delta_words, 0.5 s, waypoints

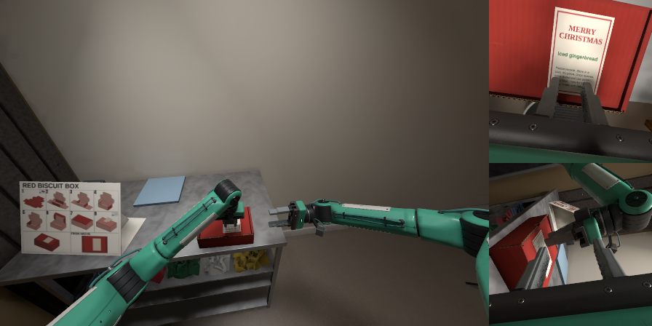R 105 509 421, -99 5 -10, -5 -100 -1, 60. L -60 577 449, -2 98 17, 100 0 8, 29. Base. Camera 1540, 0 53 85, 100 0 0

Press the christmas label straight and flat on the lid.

R up 1 near 1 tipaway 0 L left 68 up 70 near 22 tipaway 6 tipright 4 open 19
